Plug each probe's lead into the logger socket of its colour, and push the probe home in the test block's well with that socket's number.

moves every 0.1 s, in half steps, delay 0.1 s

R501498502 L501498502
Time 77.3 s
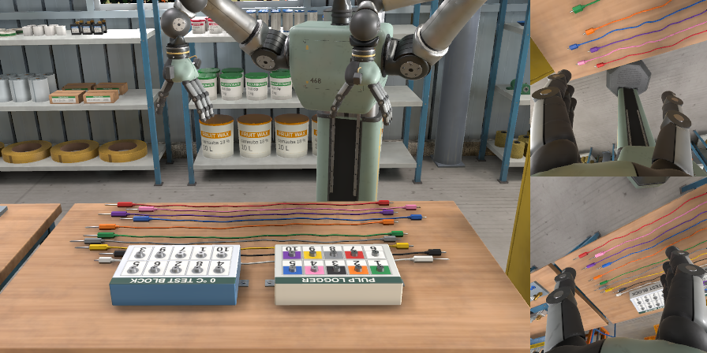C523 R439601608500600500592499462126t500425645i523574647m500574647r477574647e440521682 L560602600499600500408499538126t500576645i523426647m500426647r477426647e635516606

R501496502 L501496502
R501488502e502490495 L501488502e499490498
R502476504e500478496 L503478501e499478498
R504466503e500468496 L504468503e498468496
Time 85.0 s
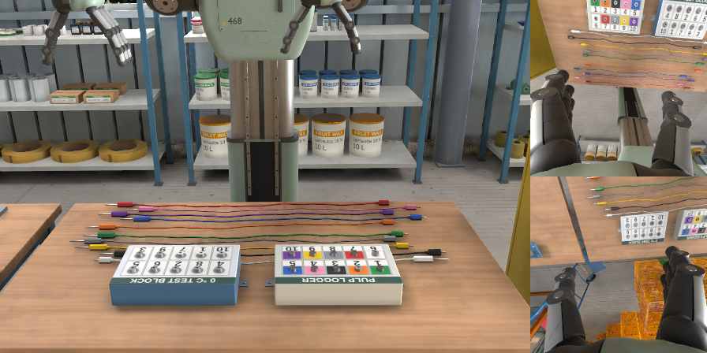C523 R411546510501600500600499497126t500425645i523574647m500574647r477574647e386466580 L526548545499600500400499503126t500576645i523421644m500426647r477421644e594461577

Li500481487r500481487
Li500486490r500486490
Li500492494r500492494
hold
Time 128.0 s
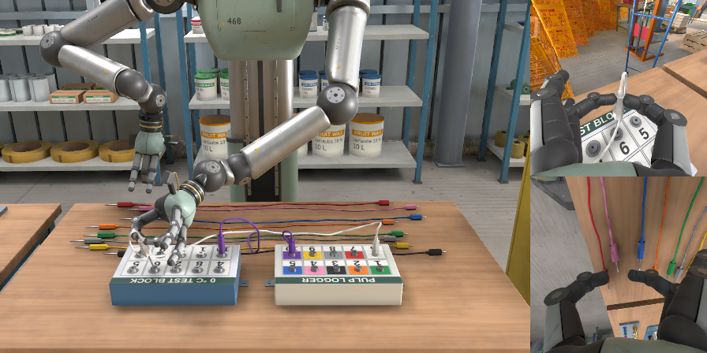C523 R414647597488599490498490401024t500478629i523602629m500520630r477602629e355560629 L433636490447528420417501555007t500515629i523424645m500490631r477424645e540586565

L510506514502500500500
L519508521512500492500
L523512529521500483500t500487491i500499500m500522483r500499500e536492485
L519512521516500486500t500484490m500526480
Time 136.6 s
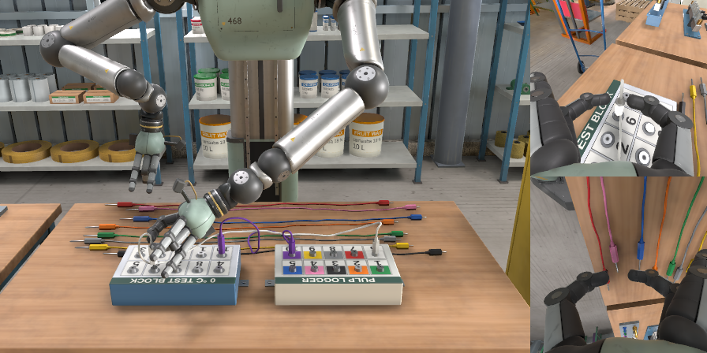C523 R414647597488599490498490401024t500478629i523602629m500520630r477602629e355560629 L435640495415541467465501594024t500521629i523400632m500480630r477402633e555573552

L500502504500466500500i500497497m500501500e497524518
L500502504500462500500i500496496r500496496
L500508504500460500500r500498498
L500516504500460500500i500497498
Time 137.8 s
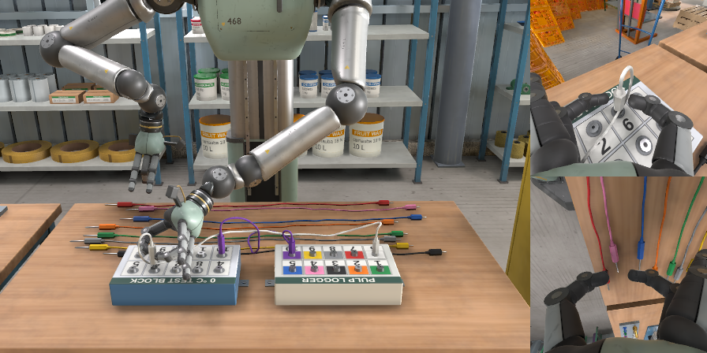C523 R414647597488599490498490401024t500478629i523602629m500520630r477602629e355560629 L435646494442541429423502564025t500522629i523398629m500479631r477404635e545586564

L506496504t500495500m500505500
hold
Lt500496500m500505500
Lt500497500m500505500
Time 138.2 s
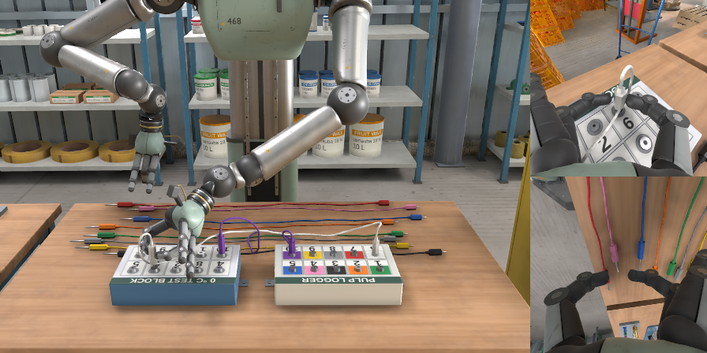C523 R414647597488599490498490401024t500478629i523602629m500520630r477602629e355560629 L436646494442541430423502564017t500518629i523398629m500484631r477399631e546586564

Lt500500501m500505500
Lt500502500m500505500
Lt500497498m500506497r500499499
Lt500487492i500505504m500518487r500501501
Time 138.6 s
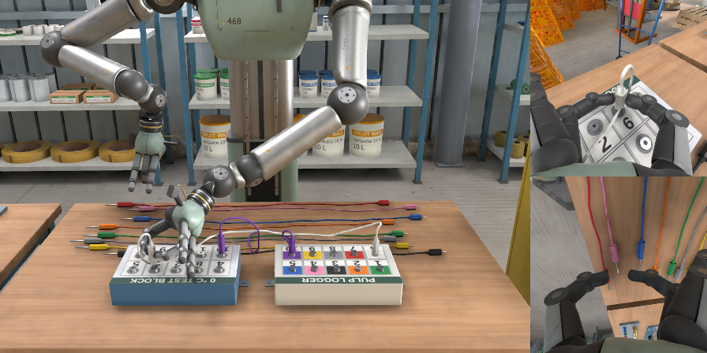C523 R414647597488599490498490401024t500478629i523602629m500520630r477602629e355560629 L436646494442541430423502564012t500518629i523398629m500488631r477399631e546586564

Lt500479485i500506505m500528476r500504503
Lt500478484i500506505m500530472r500507505
Lt500478485i500506505m500532471r500507505
Li500506505m500533471r500507505
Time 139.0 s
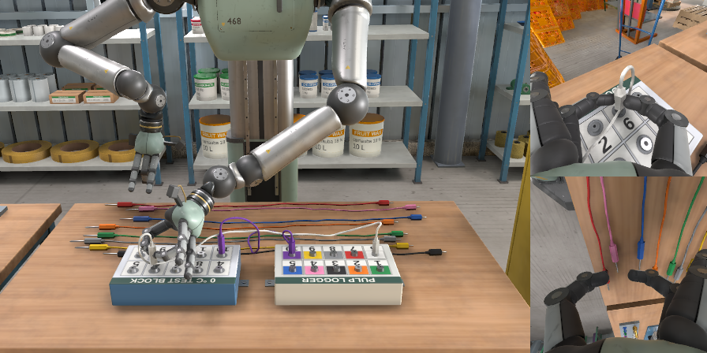C523 R414647597488599490498490401024t500478629i523602629m500520630r477602629e355560629 L436646494442541429423502564009t500515627i523403634m500489630r477405635e546586564

L502496502i500507505m500533470r500507504
L504492502i500507504m500534469r500507504
L504486502i500504503r500507504
L504478502i500505503m500533468r500507504
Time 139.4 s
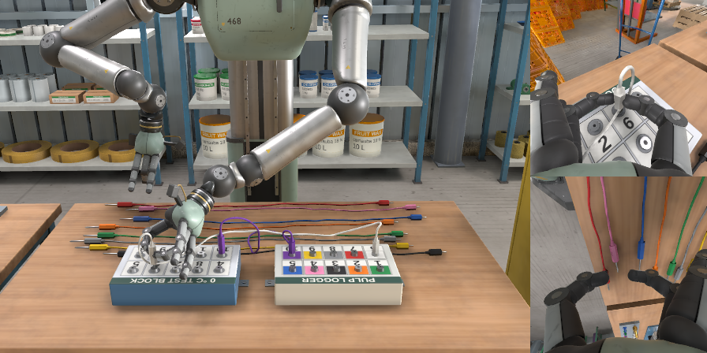C523 R414647597488599490498490401024t500478629i523602629m500520630r477602629e355560629 L436646494442541430423502564008t500514628i523412640m500489632r477413640e546586564

L504472502i500505503m500533467r500507504
L502468502i500502501r500506503
L502476504i500502501
L502486502
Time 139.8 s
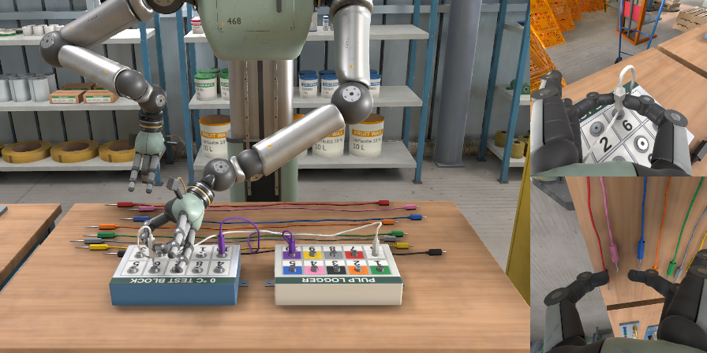C523 R414647597488599490498490401024t500478629i523602629m500520630r477602629e355560629 L436641494442541429423502564008t500514628i523415642m500489632r477421645e548585563

L502490500
hold
L502496502
hold
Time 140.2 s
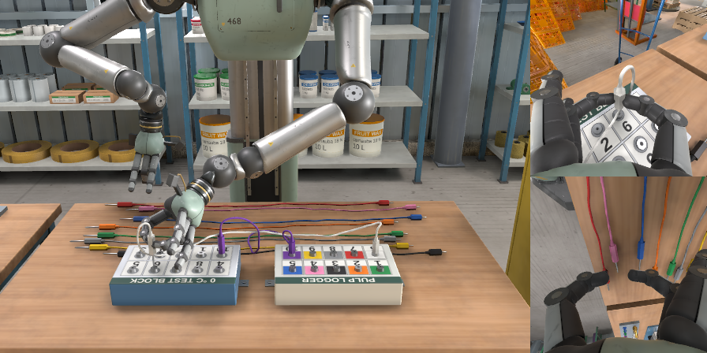C523 R414647597488599490498490401024t500478629i523602629m500520630r477602629e355560629 L436640494442541430423502564008t500514628i523416643m500489632r477422645e549585562

hold
L500502504500504500500
L498506504500508500500e500492494
L500508504500518500500e508486486
L502506504500526500500
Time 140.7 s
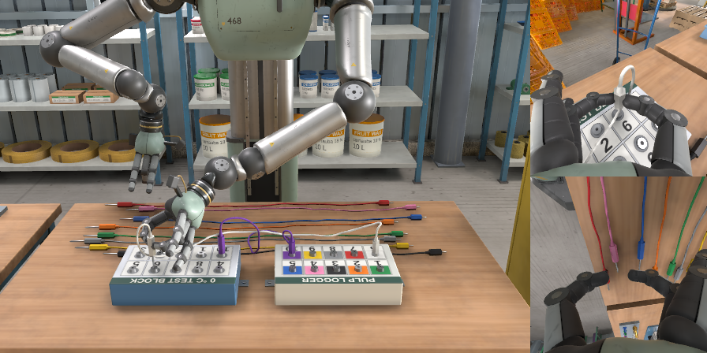C523 R414647597488599490498490401024t500478629i523602629m500520630r477602629e355560629 L436641494440541431425502566008t500514628i523416643m500489632r477422645e550584562

L504504502500532500500t500480486i500502501m500533466
L504502502500538502500
L504502502502538502500
L504500500502538500500e501466472
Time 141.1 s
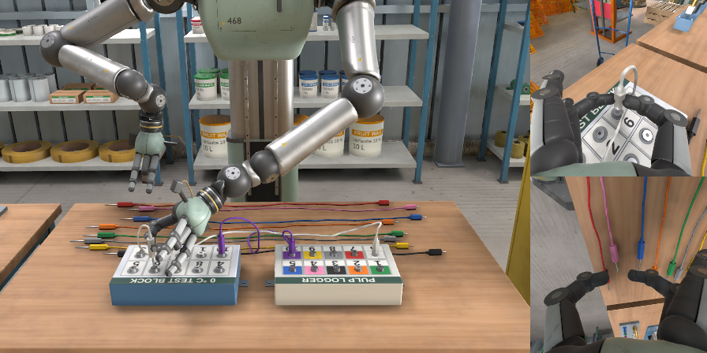C523 R414647597488599490498490401024t500478629i523602629m500520630r477602629e355560629 L435642495424540449445502584008t500514628i523418644m500489632r477422645e554580558

L502500500500538500500
L502500500500538500500
L502504500500534500500
L502504500500530500500
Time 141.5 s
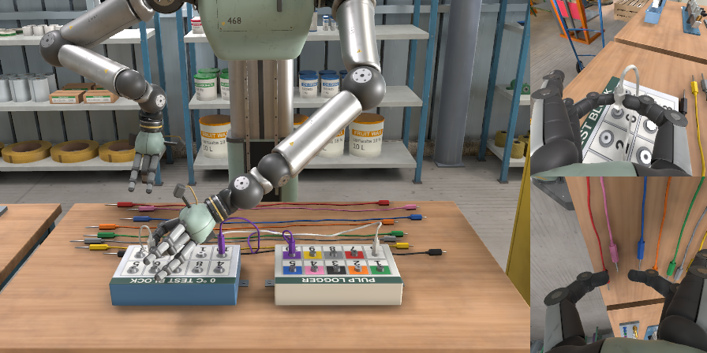C523 R414647597488599490498490401024t500478629i523602629m500520630r477602629e355559629 L435643495413540472470502595008t500514628i523418644m500489632r477422645e553574553

L504506502500522500500
L504506502500514500500
hold
hold
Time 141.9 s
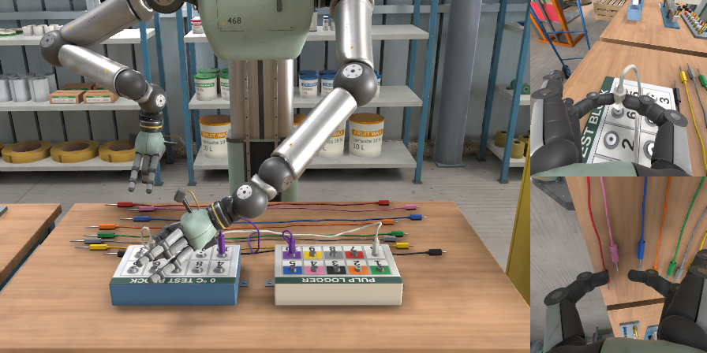C523 R414647597488599490498490401024t500478629i523602629m500520630r477602629e355559629 L435644495410540485484502599008t500514628i523418644m500489632r477422645e548571551

L502500502t500480487i500501500m500533465
hold
hold
Li500503501
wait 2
L502506502
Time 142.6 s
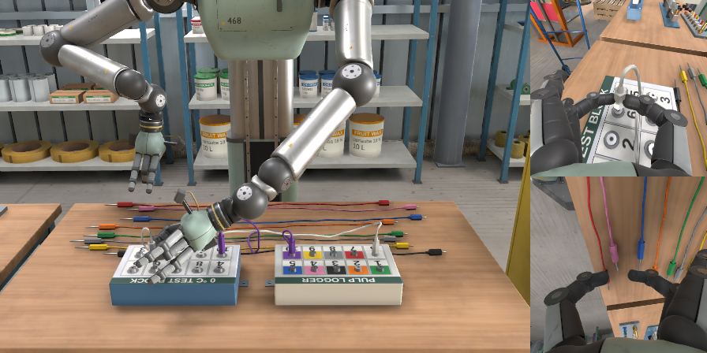C523 R414647597488599490498490401024t500478629i523602629m500520630r477602629e355560629 L435644495410540485484502599008t500514628i523422645m500489631r477422645e547571552

L502514502
L502522502
L504528502500500498500
L506532502
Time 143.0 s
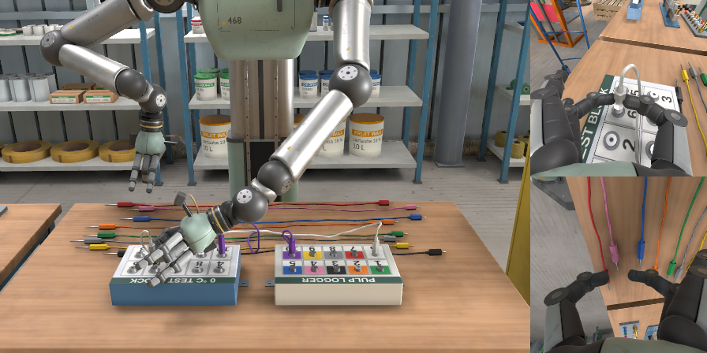C523 R414647597488599490498490401024t500478629i523602629m500520630r477602629e355559629 L435646495410540485484502599008t500514628i523422645m500489631r477422645e545573552

L504526502
L506522502
L506522502t500479484m500533469
hold
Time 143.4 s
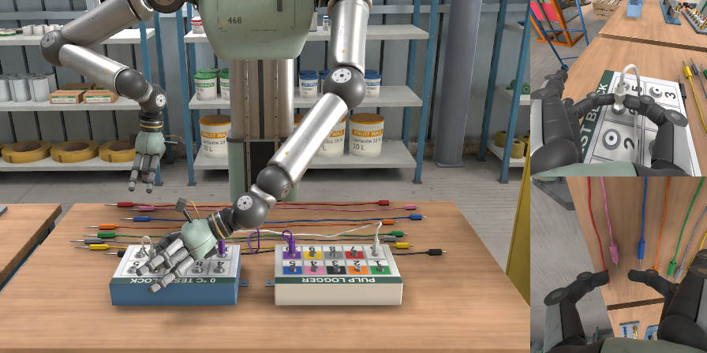C523 R414647597488599490498490401024t500478629i523602629m500520630r477602629e355559629 L435649495409540485485503599008t500515628i523422645m500489631r477422645e542574554

hold
hold
L506514502t500488493m500520487
L504506502t500500501m500501500
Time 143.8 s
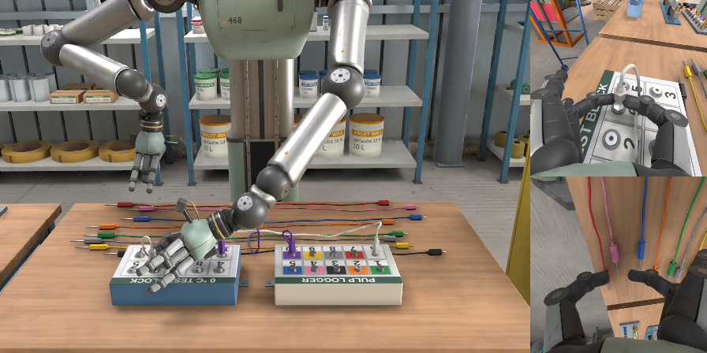C523 R414647597488599490498490401024t500478629i523602629m500520630r477602629e355560629 L435649495409540485484503599008t500514628i523422645m500489631r477422645e541574554

L502502502t500501500
L502498502m500499500
Lt500501500
L502494502t500501500m500499500
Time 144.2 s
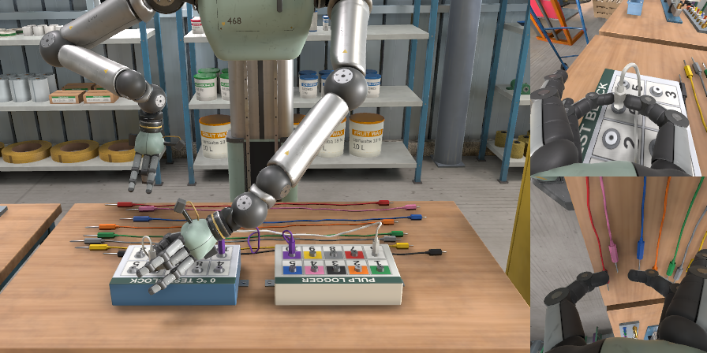C523 R414647597488599490498490401024t500478629i523602629m500520630r477602629e355560629 L435650495410541485484502599011t500516628i523422645m500487632r477422645e543574554

Lt500505500i500498499m500496499r500498499
Lt500509501i500488493m500491499r500487493
Li500486492m500493499r500484491
Lt500503501i500486492m500496500r500484490
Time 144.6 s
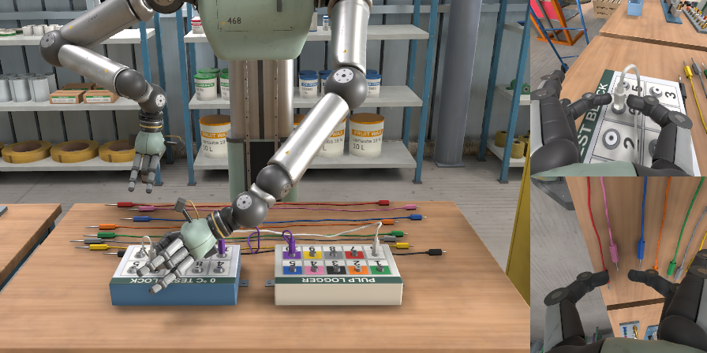C523 R414647597488599490498490401024t500478629i523602629m500520630r477602629e355559629 L435649495410541485484502599022t500522628i523416642m500482631r477415641e543574554

L504494504t500499500i500489493r500488491
R502500502 L516478507i500491493r500491493
R502502502e498498492 L534458511i500492494e565474476
R504504502e498496490 L559442520500500496500
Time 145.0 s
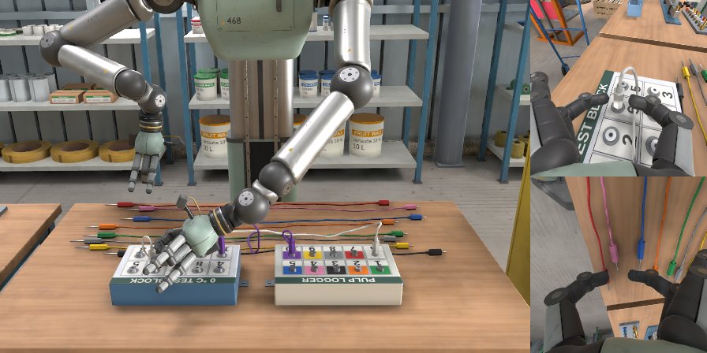C523 R414647597488599490498490401024t500478629i523602629m500520630r477602629e355559629 L437646496410541484484502599025t500522629i523402633m500480631r477399631e547573553

R504504502e498494492 L577434532502502490500r500499499
R502506502e498494496 L585438539501502482500
R500506502e498496500 L589444545501502478500
R500506502 L592452549501504476500
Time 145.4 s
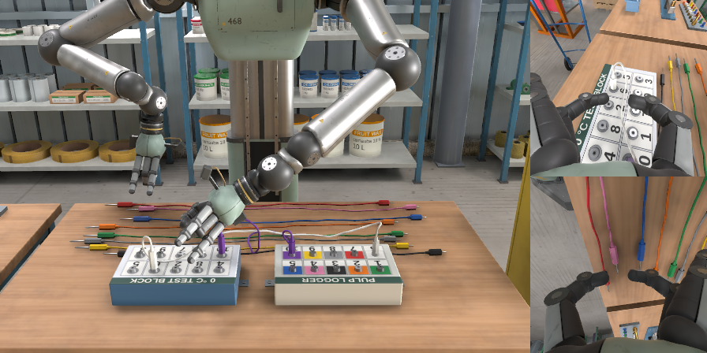C523 R414649597488599490498490401024t500478629i523602629m500520630r477602629e355559627 L453634502414549485484504599025t500522629i523397629m500479631r477399630e570561547

R500506502 L594460551501504476500r500498498
R502508502 L596468553499504478500
R502506502 L596474555501502480500e575444520
R502506502 L596478557501502480500
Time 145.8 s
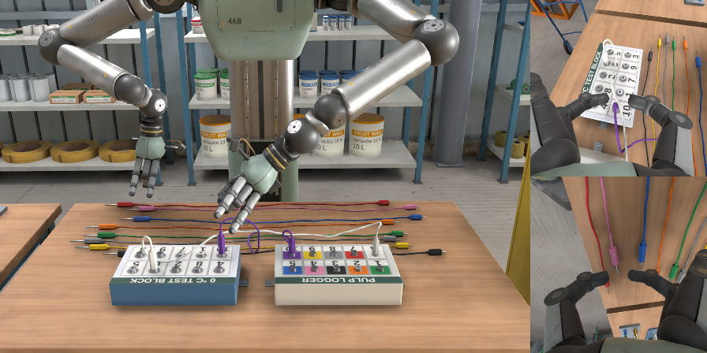C523 R414650597488599490498490401024t500478629i523602629m500520630r477602629e354558628 L473626513424563486487506599025t500522629i523398629m500479631r477399631e590548549

R500506502 L594482557501504480500
R500506502 L594486557501504480500
R502506502 L596488557501502480500
R502506502 L596492559501502480500e557460542
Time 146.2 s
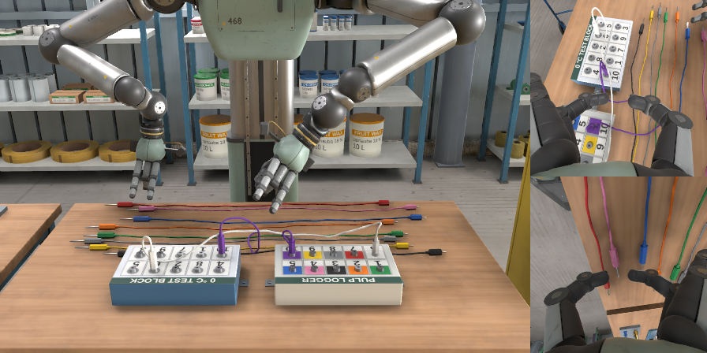C523 R414652597488599490498490401024t500478629i523602629m500520630r477602629e354558629 L493622525433573487489507599025t500522629i523398629m500479631r477399631e605538556

R502506502 L594496561501502480500
R500508502 L592500561501502480500
R500508502 L592502561501502482500
R500506502 L594504559499502482500
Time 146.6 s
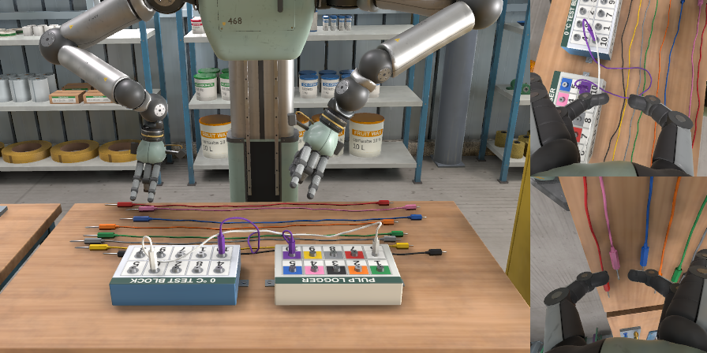C523 R414654597488599490498490401024t500478629i523602629m500520630r477602629e355558629 L514622538445582488491509599025t500522629i523398629m500479631r477399631e618532567

R502506502 L592506561501502482500e546480565
R502506502 L592508561501502480500e540482565
R500506502 L590510561501502480500e538486569
R500508502 L590514561501502480500
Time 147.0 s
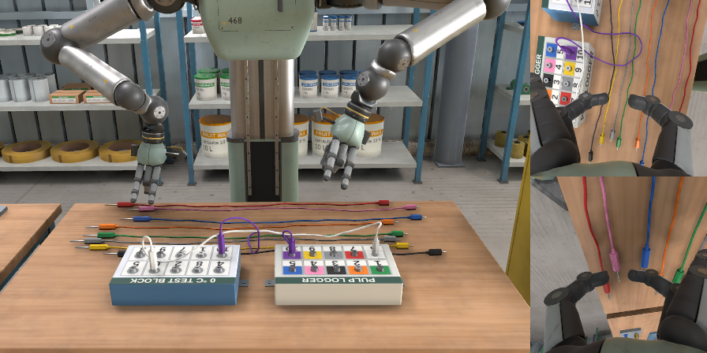C523 R414655597488599491498490401024t500478629i523602629m500520630r477602629e355558630 L534624551456589488493510599025t500522629i523398629m500479631r477399631e628528582

R500506502 L588516561501502480500
R500506500 L588520559499502480500
R500506500 L588522559499502480500
R500508502 L588526561501502478500
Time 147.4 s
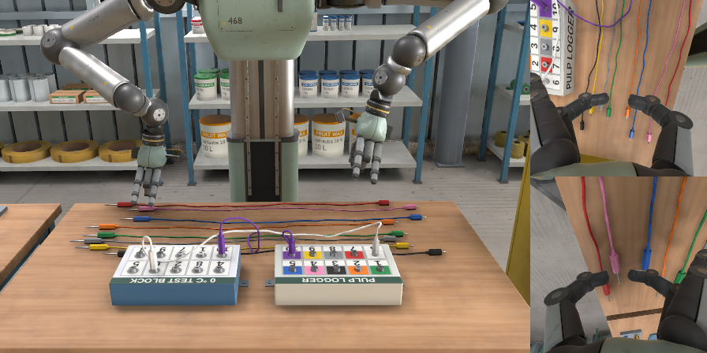C523 R414657597488599490498490401024t500478629i523602629m500520630r477602629e355559630 L554628564469595489496511599025t500522629i523398629m500479631r477399631e635527600

R500506502 L584530561501502478500
R500506502 L582536559501500478500
R500508502 L582540557501500476500
R500508502 L580546556499502474500
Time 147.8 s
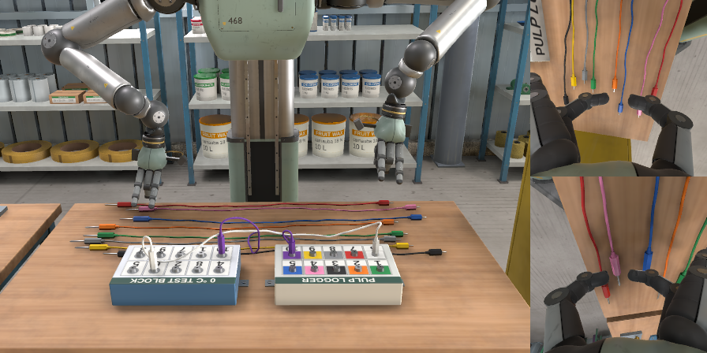C523 R414658597488599490498490401024t500478629i523602629m500520630r477602629e355559631 L573635576485598489498510599025t500522629i523398629m500479631r477399631e638527618

R500506502 L576552556499502472500
R500506502 L572562554501502470500e500502490
R500506502 L563570546501502470500e499512462
R500506500 L543570533499502482500
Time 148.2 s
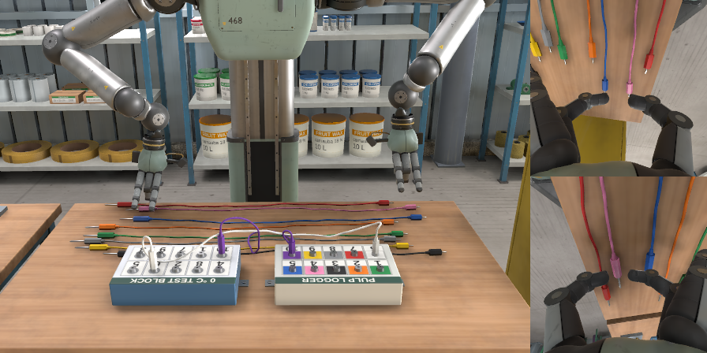C523 R414660597488599490498490401024t500478629i523602629m500520630r477602629e355559631 L590648588506599490502510599025t500522629i523398629m500479631r477399631e639526623

R500504500 L527562519500500492500
R500502502 L512544510500500498500
R500502502 L504530506
L500514504
